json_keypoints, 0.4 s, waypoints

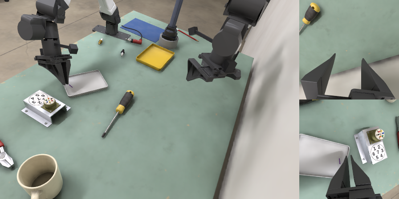R 540 -245 49, 40 30 -87, 91 -28 32, 10. L 428 182 166, 10 -4 -99, -64 76 -10, 75. Camera 974 135 555, -69 -12 -71, -32 94 15
{"right": {"points": [492.0, -281.3, 152.8, 526.1, -240.9, 44.0, 553.3, -249.4, 53.5]}, "left": {"points": [416.3, 187.2, 285.4, 397.8, 218.5, 161.6, 458.8, 146.2, 170.6]}}

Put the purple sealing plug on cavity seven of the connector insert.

{"right": {"points": [492.5, -298.1, 133.3, 496.6, -246.4, 24.1, 524.3, -257.7, 23.9]}}
